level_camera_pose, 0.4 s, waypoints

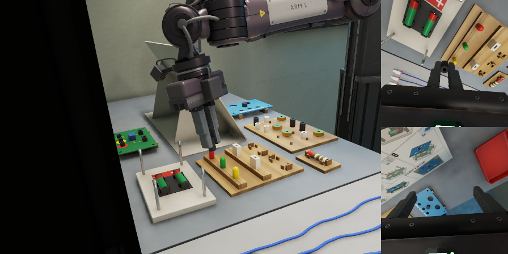R 15 110 1053, 0 100 0, 10 0 99, 110. L 18 216 491, 16 98 -14, 68 -1 73, 13. Base. Camera 322, -3 36 93, 100 9 0
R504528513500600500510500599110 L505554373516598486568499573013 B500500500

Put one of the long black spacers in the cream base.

L483554356505600498525501597000
